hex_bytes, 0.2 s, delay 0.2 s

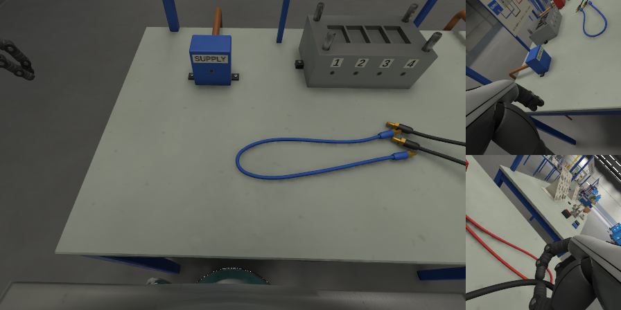R 684 287 122, 8 100 2, 98 -8 18, 0, tips 17 34 107, 25 51 109, 6 45 63. L -413 257 292, 0 100 0, -78 0 -63, 96, tips 15 12 123, 21 -104 125, 4 -107 125. Base. Head 1 59. Camera 422, 0 86 52, 100 0 0

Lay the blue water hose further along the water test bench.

70E7E89A98607FE8D1FFF800800800800800800800800800800800800800800800000800800800800800800800800800800800800800800
